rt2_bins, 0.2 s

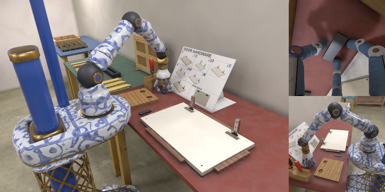R 559 192 14, 0 0 -100, 99 -14 0, 47, tips 0 -31 146, 27 16 146, -27 16 146. Base. Camera -160 -903 610, 42 80 -43, 87 -49 -8

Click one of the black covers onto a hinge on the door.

0 128 128 128 128 128 128 176 128 130 128 126 127 128 129 127 128 128 128 128
